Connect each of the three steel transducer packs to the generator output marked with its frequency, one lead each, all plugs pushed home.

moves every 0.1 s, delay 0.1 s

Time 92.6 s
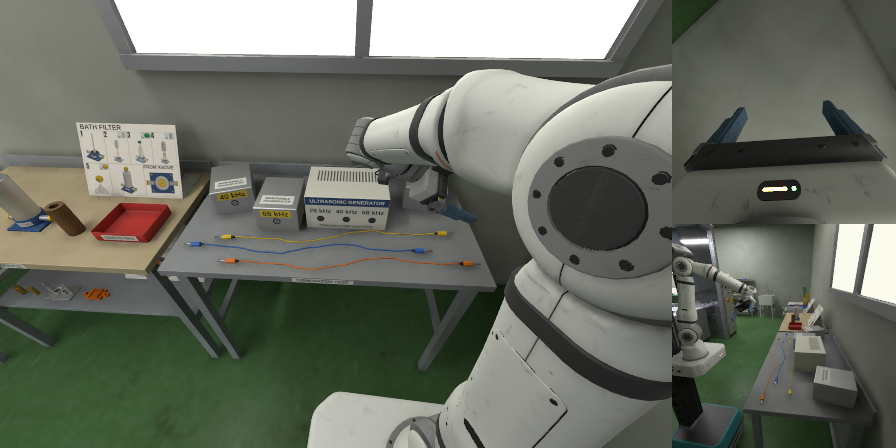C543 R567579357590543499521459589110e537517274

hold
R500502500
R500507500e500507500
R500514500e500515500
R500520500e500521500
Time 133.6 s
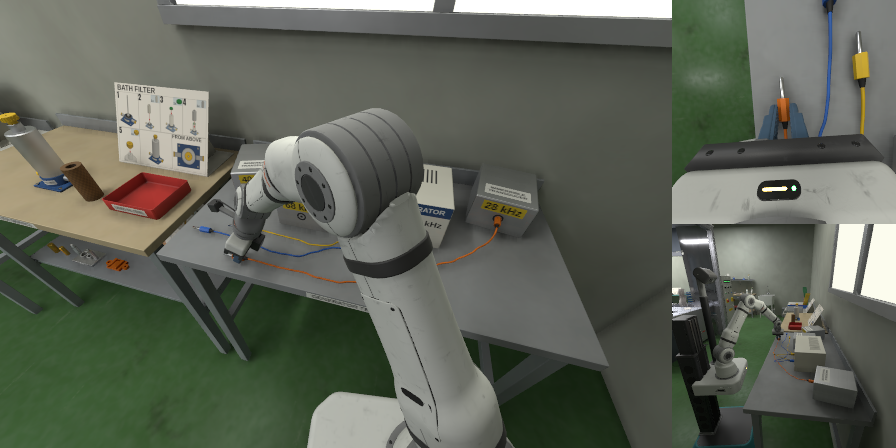C543 R433643368461592510525500597015e504534304

R515479501500516500500
R523481502500521500500
R532484502500524500500
R538488502500526500500
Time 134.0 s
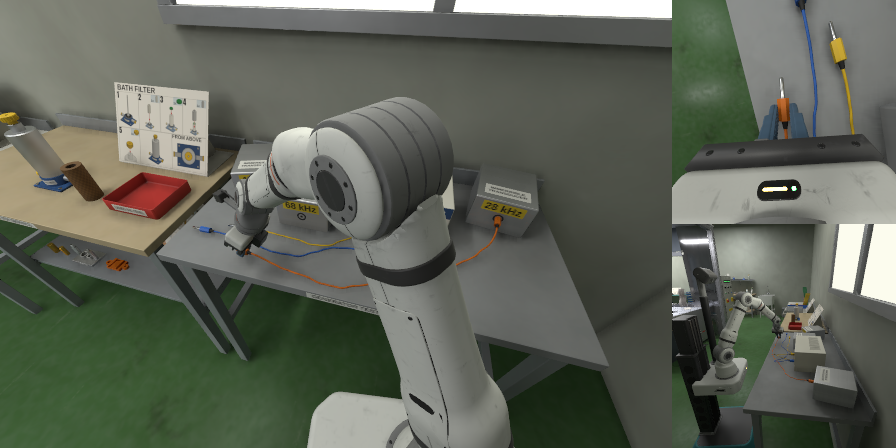C543 R439636369464592518545500589015e509529299

R544492502500527500500
R546494502500527500500
R548496502500527500500
R550498502500527500500
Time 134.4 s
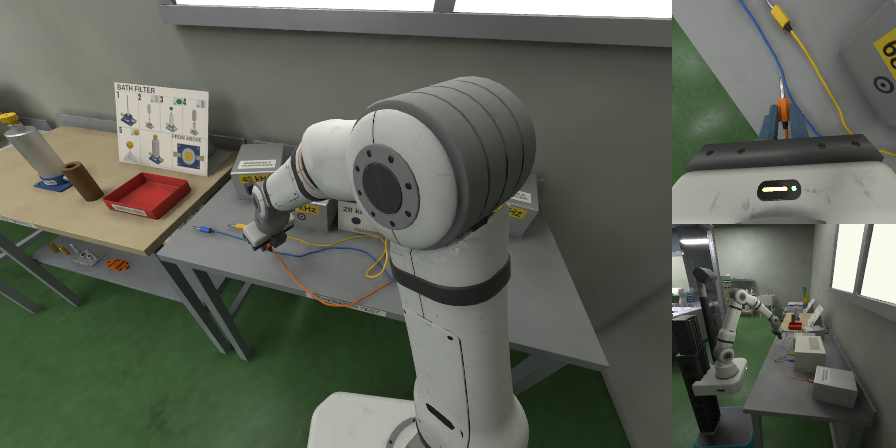C543 R456632369473591530575500567015e517524291

R551500502500527500500
R552501502500527500500
R552502503500527499500
R552501503499527499500
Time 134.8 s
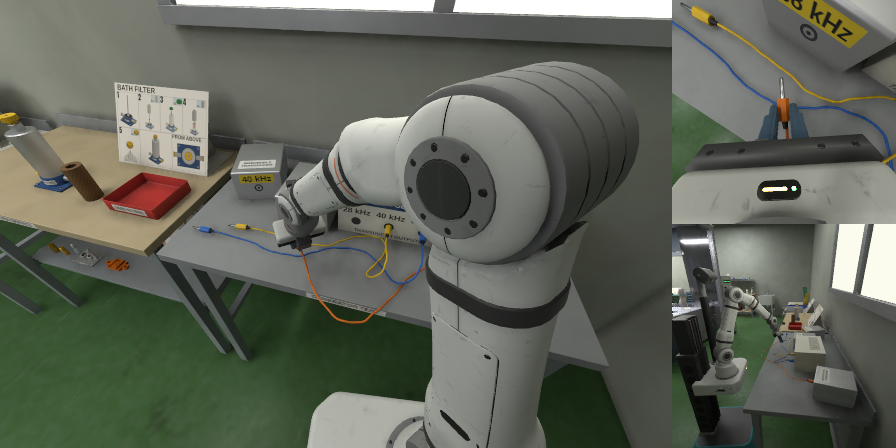C543 R477632370486591538594501534015e524520286

R552501504499527500500
R550500505500527500500
R542501506500523499500
R533501507500518499500
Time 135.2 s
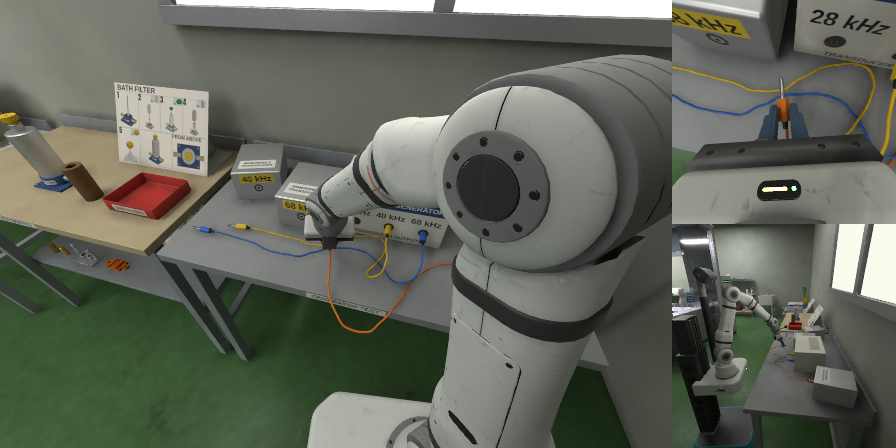C543 R498632372501592540600501496015e529519283

R523501508500513499500
R514500507500509500500
R507500506500505500500
R503500504500503500500
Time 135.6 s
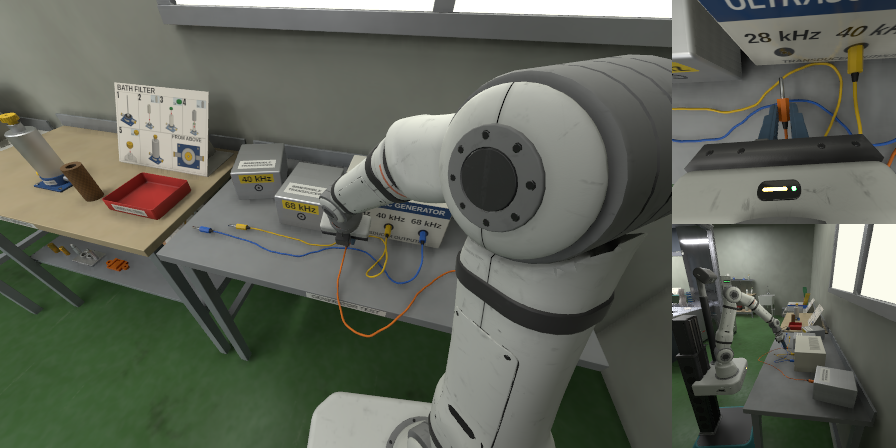C543 R509632374510592539597500476015e530519285

hold
hold
hold
R503499506
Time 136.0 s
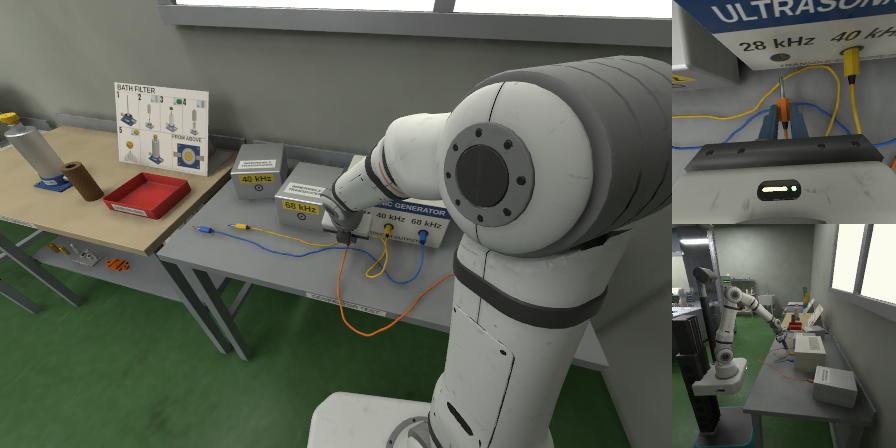C543 R510632376511592539596500473015e530520286

R504499512
R505499514
R504499512
R503499510
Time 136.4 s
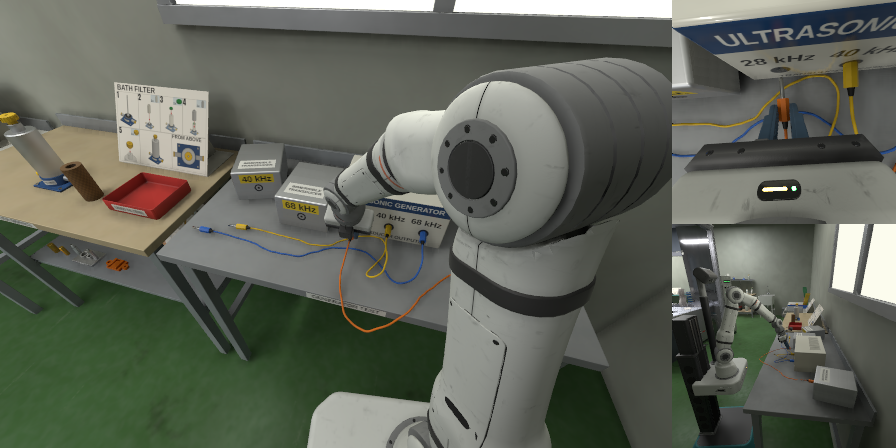C543 R511632380511592539596500473015e530520288

R503500511
R503500512
R504499514
R504499514
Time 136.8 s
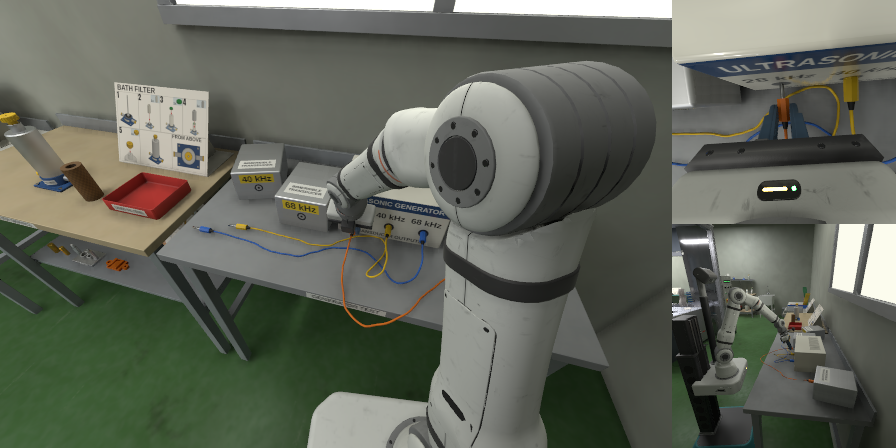C543 R512632384511592538596500473015e530521292

R504499516
R504499514
R504499514
hold
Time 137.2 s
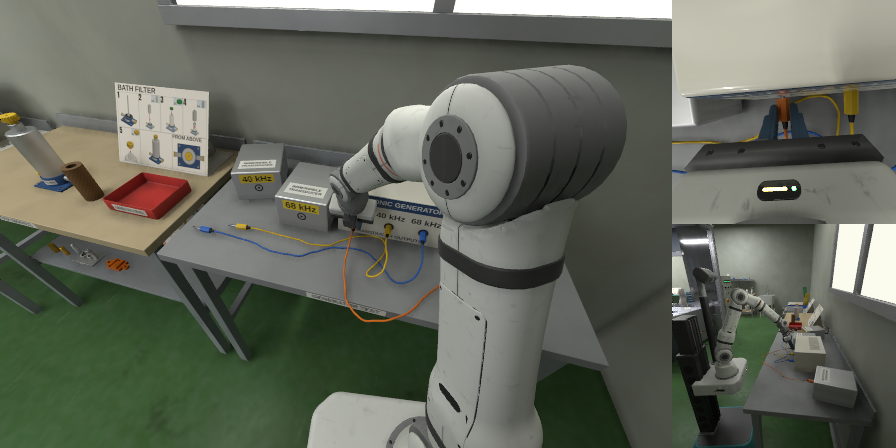C543 R514632389510592538596500473015e530523295

R502499506
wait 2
R501499502
R500499498
R499499497
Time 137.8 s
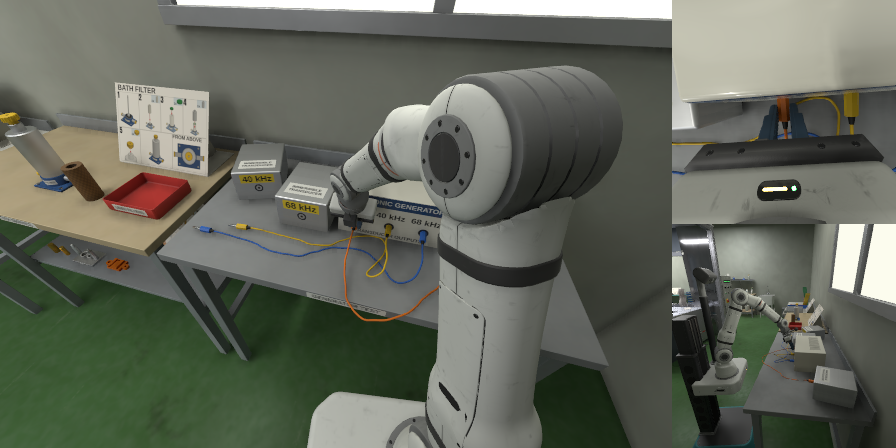C543 R514632389510592538596500473015e530523296

hold
hold
R499499497500499500513
hold
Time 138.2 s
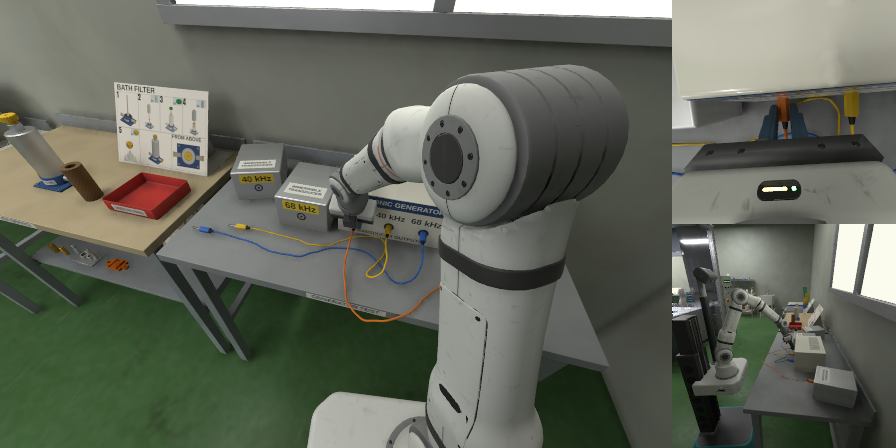C543 R513632389511592539596500473015e530523295

hold
hold
hold
hold
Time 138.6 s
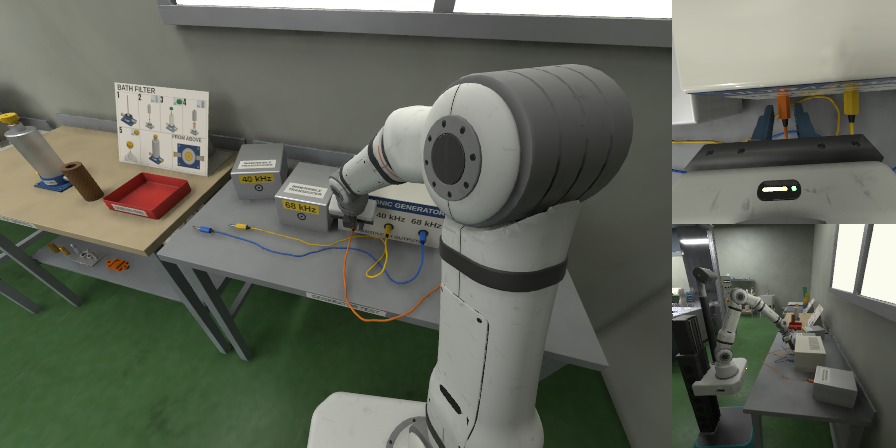C543 R513632388510591539596500474028e530522294

hold
hold
R499489496500499500500
R496477491500497500500
R489469487500490500500
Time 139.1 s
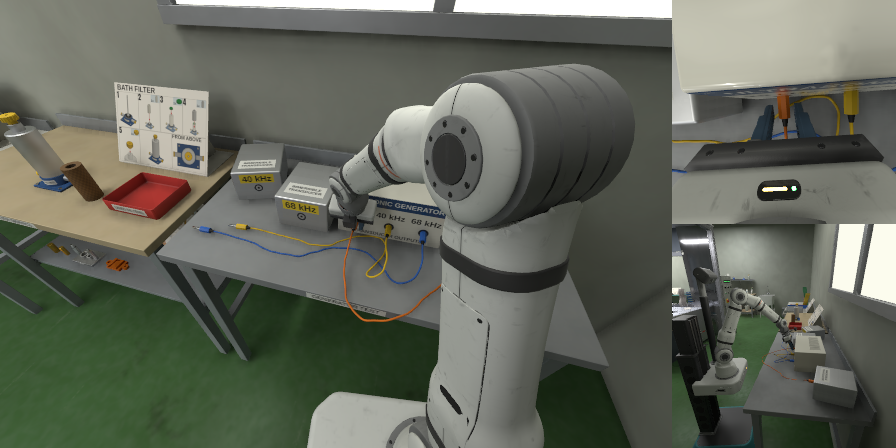C543 R513631387510592539597500474028e530522293

R479470486500483500500
R463480490501477499500
R450492495501474500500
R442502499501472500500
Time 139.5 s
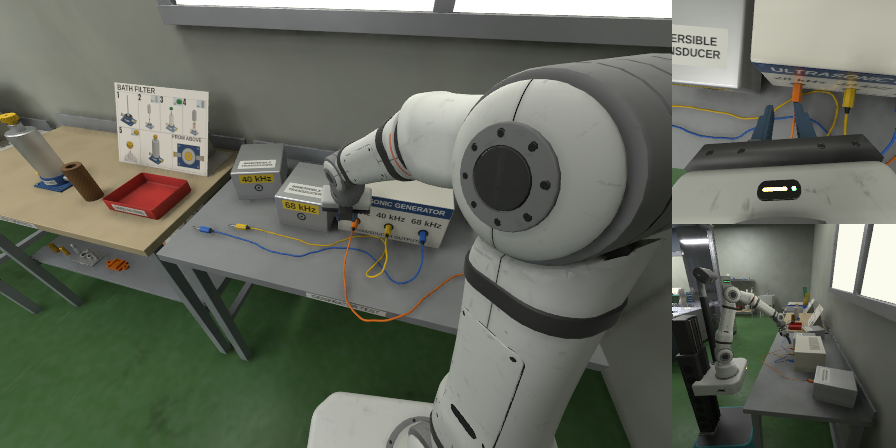C543 R504620383502591541600500496028e531519284

R441504501501471500500
R441505503501471500500
R442505506500471501500
R444506510500471501500
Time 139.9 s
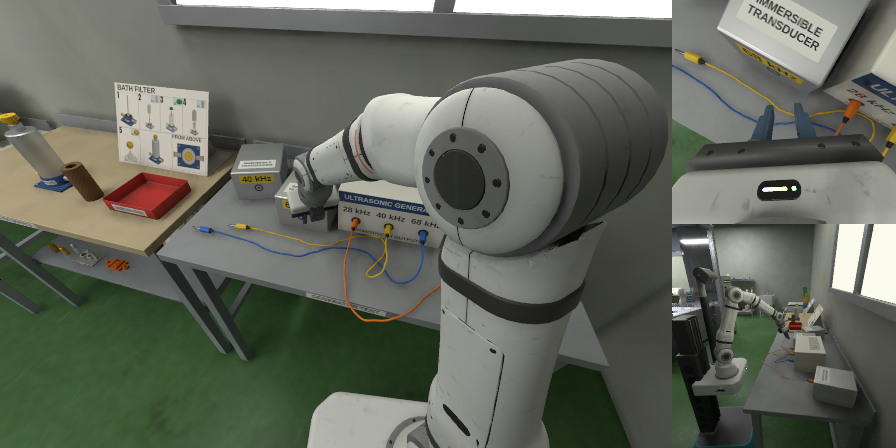C543 R480621383486591540593499536028e526521288

R446506513501471501500
R448506515501472501500
R450506518501472501500
R451508519501471501500
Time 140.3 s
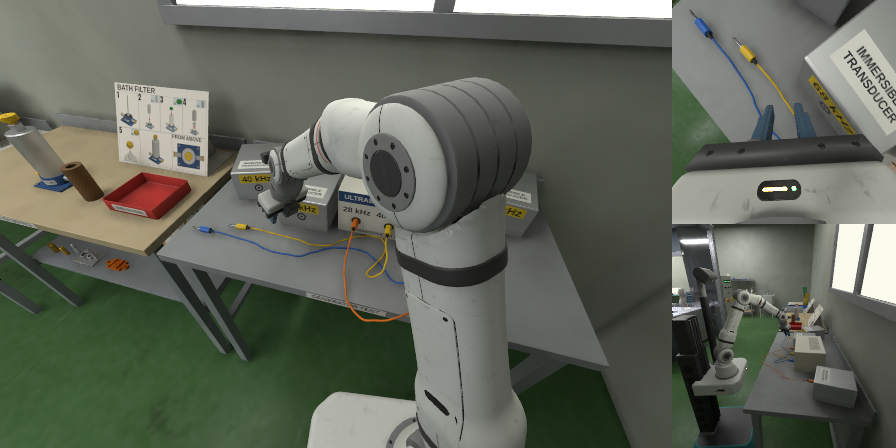C543 R458623387471590531571499570028e518526299

R452510519500472501500
R460513516500476501500
R469514513500481502500
R479514508500487502500
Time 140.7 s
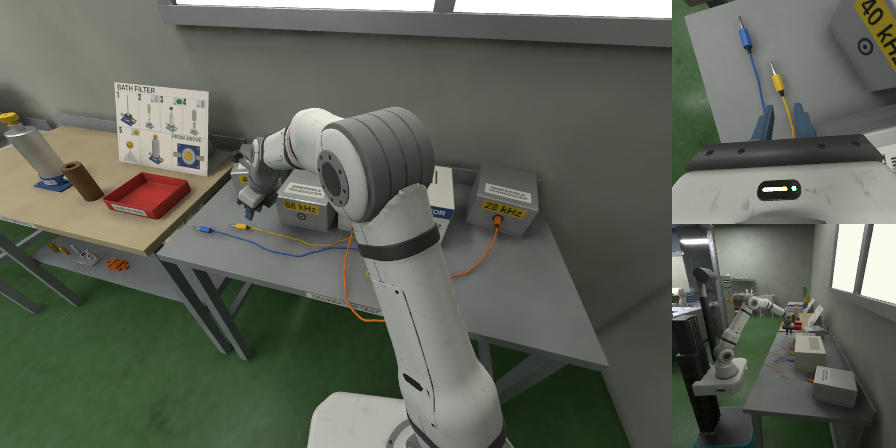C543 R439627395460590517540500592028e508537312

R487513505500491501500
R493509502
R497505501501498500500
hold
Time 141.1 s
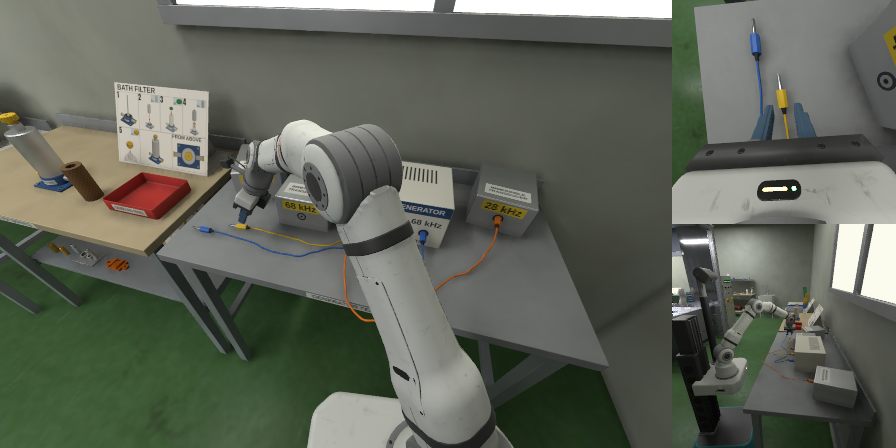C543 R432632397457590511526500597028e504543318

hold
hold
R496504500500497500500
R492510500500493500500
R490517501499494500500
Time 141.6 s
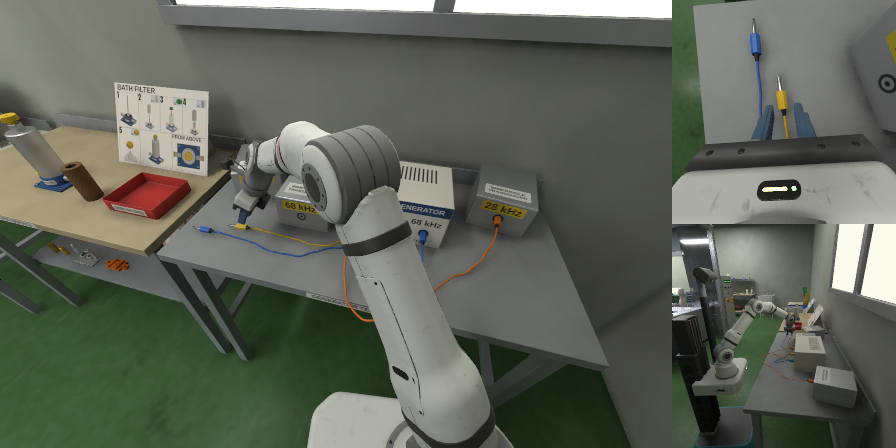C543 R432633397457589511524500597028e503544319

R492520501499497500500
R494518501500499500500
R496514500
R498508500
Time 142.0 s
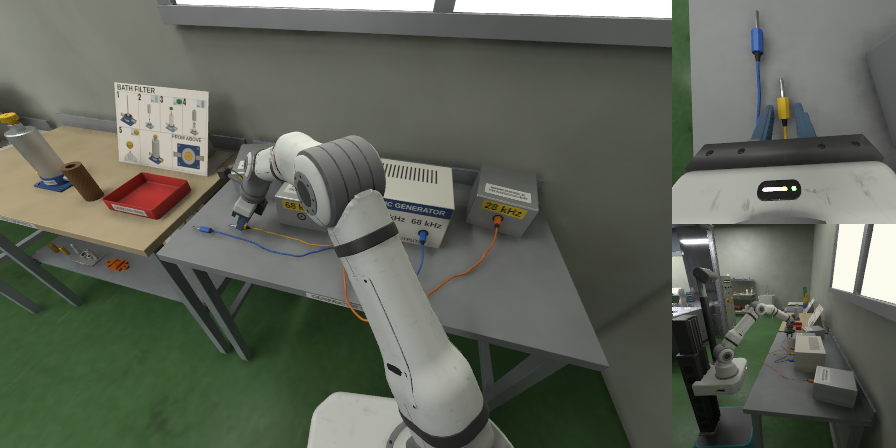C543 R428640398456590508518500598028e500549322

R499504500
hold
R500501500
R500500500500500500472
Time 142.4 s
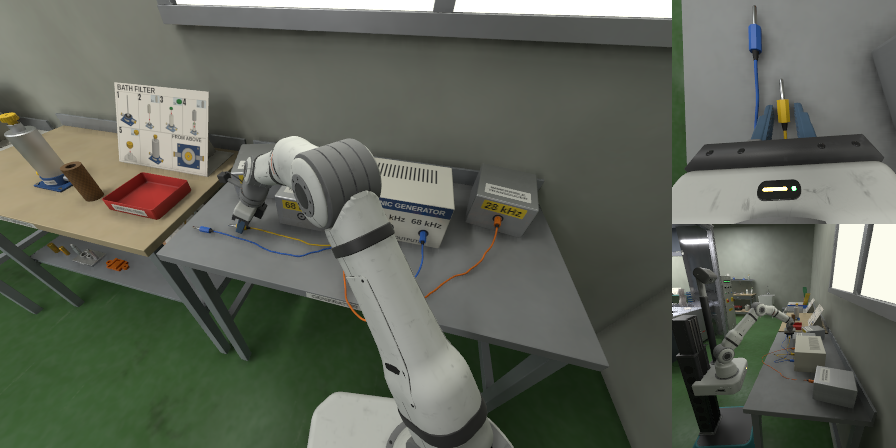C543 R428643398456590508518500598028e499550323

hold
hold
hold
hold
